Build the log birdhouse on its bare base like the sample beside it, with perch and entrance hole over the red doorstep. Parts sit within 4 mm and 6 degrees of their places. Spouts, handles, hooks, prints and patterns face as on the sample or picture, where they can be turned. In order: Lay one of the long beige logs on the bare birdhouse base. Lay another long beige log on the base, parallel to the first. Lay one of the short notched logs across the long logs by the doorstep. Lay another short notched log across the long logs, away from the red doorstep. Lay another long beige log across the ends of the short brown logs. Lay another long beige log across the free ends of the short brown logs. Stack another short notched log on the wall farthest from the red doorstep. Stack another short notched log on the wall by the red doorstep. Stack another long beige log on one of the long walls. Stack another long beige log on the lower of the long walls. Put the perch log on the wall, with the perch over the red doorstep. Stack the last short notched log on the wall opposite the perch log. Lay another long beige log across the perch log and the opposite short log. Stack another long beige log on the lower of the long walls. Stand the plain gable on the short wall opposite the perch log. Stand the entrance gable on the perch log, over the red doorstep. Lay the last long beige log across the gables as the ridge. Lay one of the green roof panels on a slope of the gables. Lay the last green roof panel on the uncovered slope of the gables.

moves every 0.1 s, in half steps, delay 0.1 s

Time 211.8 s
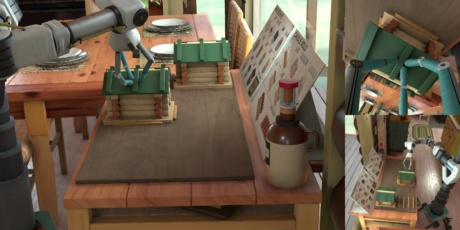C521 R472621646507586550400504508015t500482699i509508697m492508697e406573547

Rt500491500i512505501m488505501
Rt500494501i511505502m488505502
Rt500497500i509504502m491503502
Ri507503502m493502502
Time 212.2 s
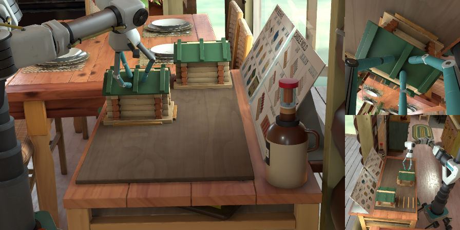C521 R472621646507586550400504508035t500474700i519512698m481512699e406573547

R496498502i507503502m494502502
R496494500m494502501
R495488497i505502501m495502501
R494478491
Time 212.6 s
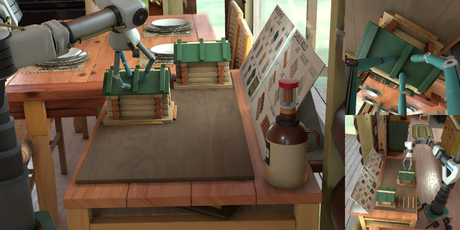C521 R472621646507586550400504508043t500474699i525514700m475514700e406573547

R493456484496500500500i500499500m501500500
R495434478491500499500i498499500m503499500
R495410474486500500500i497499499e526494507
R494392472480500502500
